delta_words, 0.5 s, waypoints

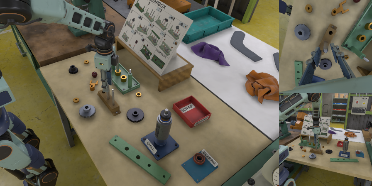R -113 698 741, 0 100 0, 23 0 97, 38. Base. Camera 826, 3 71 70, 100 -5 0

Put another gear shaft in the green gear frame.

R down 9 tipaway 0 B500500500
